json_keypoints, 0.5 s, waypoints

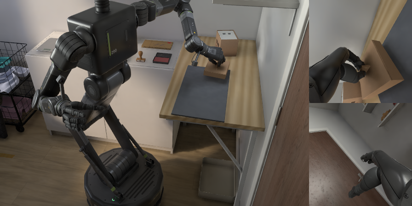R 320 -432 334, 94 32 10, 26 -89 38, 96, tips 15 -12 123, 21 106 124, 4 106 125, -13 107 122, -28 104 102. L 357 496 93, -3 61 -79, -96 -24 -15, 2, tips 15 -36 124, 24 -51 126, 6 -54 125, -10 -41 56, -22 -41 51. Base. Camera 925 -927 928, -47 65 -60, 82 57 -1
{"right": {"points": [207.0, -469.8, 321.6, 305.2, -380.3, 311.8, 335.1, -483.3, 356.0], "thumb": [14.9, -12.0, 123.1], "index": [21.1, 105.6, 124.2], "middle": [3.9, 106.3, 125.3], "ring": [-12.5, 106.7, 121.6], "little": [-28.2, 104.4, 102.2]}, "left": {"points": [360.2, 423.2, 188.5, 346.5, 493.8, 91.8, 367.1, 499.0, 95.1], "thumb": [14.7, -35.9, 124.3], "index": [24.1, -51.3, 125.9], "middle": [6.3, -53.6, 125.0], "ring": [-10.2, -41.5, 56.2], "little": [-21.8, -41.3, 50.9]}, "base": [0.0, 0.0, 0.000]}

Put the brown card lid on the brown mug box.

{"right": {"points": [206.2, -469.5, 322.0, 304.4, -379.9, 312.2, 334.3, -483.0, 356.3]}, "left": {"points": [342.0, 514.4, 261.4, 322.9, 584.0, 165.1, 341.5, 590.8, 168.4], "thumb": [17.7, -52.9, 118.3], "index": [21.1, -42.3, 122.9], "middle": [5.3, -47.6, 122.0], "ring": [-10.1, -43.0, 55.7], "little": [-21.2, -41.1, 50.9]}}
